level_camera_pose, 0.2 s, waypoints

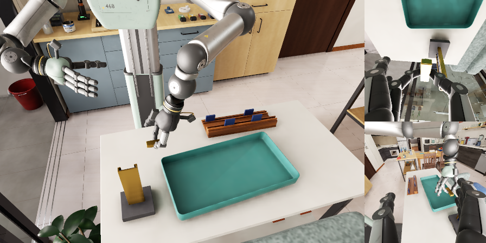R -276 403 642, 96 26 6, 7 -2 -100, 126, tips 0 -75 145, 23 74 147, 0 74 147, -23 74 147. L -88 575 512, -38 92 -6, 23 3 -97, 13, tips 0 16 144, 23 -79 145, 0 -14 146, -23 -80 145. Camera 843, 0 69 73, 100 0 0
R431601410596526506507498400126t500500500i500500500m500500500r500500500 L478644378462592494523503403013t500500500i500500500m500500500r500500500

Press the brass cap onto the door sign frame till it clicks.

L470640369462593494523504403000t500474486m500540474
